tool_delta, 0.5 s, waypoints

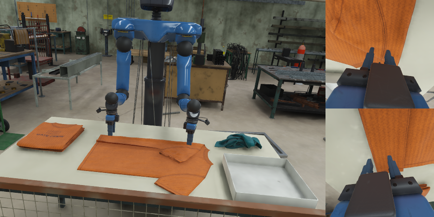R -283 690 1385, 0 100 -6, -7 -6 -100, 44. L 205 672 1284, -1 100 -6, 26 6 96, 33. Base. Camera 736, 2 35 94, 100 -6 0

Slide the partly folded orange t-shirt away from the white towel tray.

R504498508499500500498 L487543500502499479511 B500500500
